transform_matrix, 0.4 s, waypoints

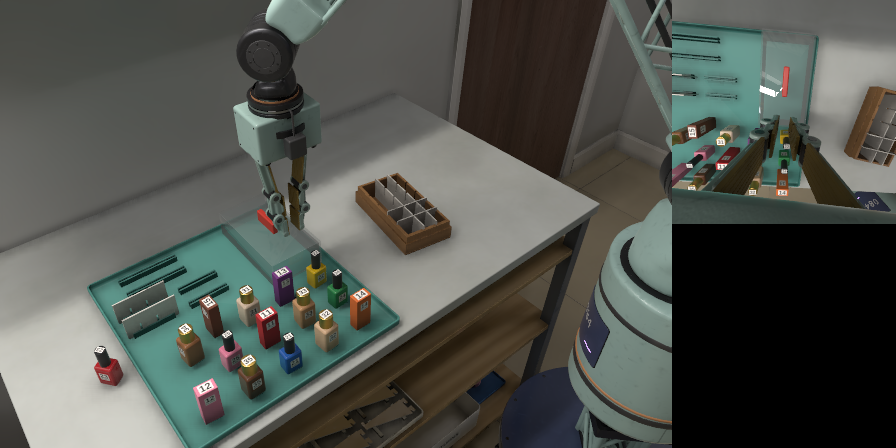R 737 4 130, -1 -1 -100, -74 -67 2, 20. Base. Camera 528 831 827, 11 -76 -64, -99 -13 -2
matrix: 0.667 -0.745 -0.014 0.737 -0.745 -0.667 -0.010 0.004 -0.002 0.016 -1.000 0.130; gripper: 0.020
base: 0.000 0.000 0.000

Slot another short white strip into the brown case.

matrix: 0.169 -0.986 -0.001 0.814 -0.986 -0.169 -0.001 0.063 0.000 0.001 -1.000 0.128
base: 0.000 0.000 -0.001
